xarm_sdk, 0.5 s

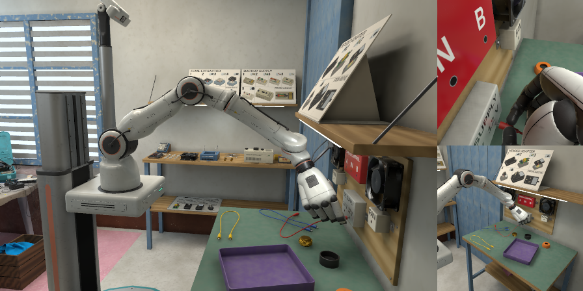R 880 -94 889, 55 15 -82, 0 -98 -18, 0, tips 23 52 155, 26 77 157, 9 64 89, -14 61 79, -31 59 72. Base. Camera 610 -1060 1297, -14 97 -18, 99 15 1
arm.set_servo_cartesian([879.9, -94.2, 889.0, -167.9, -32.5, -6.7])
arm.set_gripper_position(0)
arm.move_thumb(23.3, 52.3, 155.0)
arm.move_index(26.0, 77.3, 157.4)
arm.move_middle(9.3, 64.2, 89.0)
arm.move_ring(-14.1, 60.9, 79.5)
arm.move_little(-31.2, 59.4, 71.9)
base.move(0.0, 0.0, 0.0)

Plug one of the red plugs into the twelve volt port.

arm.set_servo_cartesian([882.6, -95.2, 896.4, -167.9, -32.6, -6.8])
arm.move_thumb(29.9, 75.4, 141.9)
arm.move_index(31.1, 55.4, 142.5)
arm.move_middle(9.3, 64.4, 89.1)
arm.move_ring(-14.3, 61.3, 79.3)
arm.move_little(-30.4, 58.7, 72.6)
base.move(-0.1, -0.2, 0.0)
